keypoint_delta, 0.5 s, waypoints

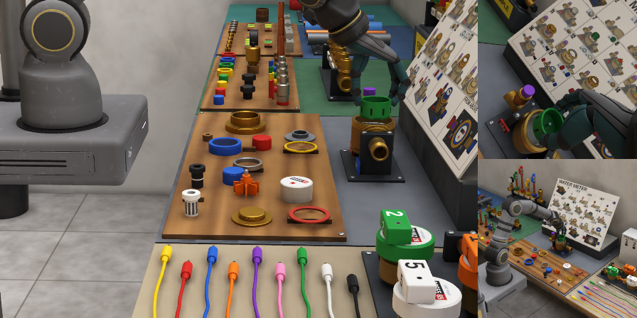R 222 325 1251, 0 100 0, 99 0 14, 43, tips 13 12 105, 20 68 106, 5 68 105. Base. Camera 1264, 0 32 95, 100 0 0

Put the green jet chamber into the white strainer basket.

R499513498511499506481501502t501517497i499490499m500491498 B500500500
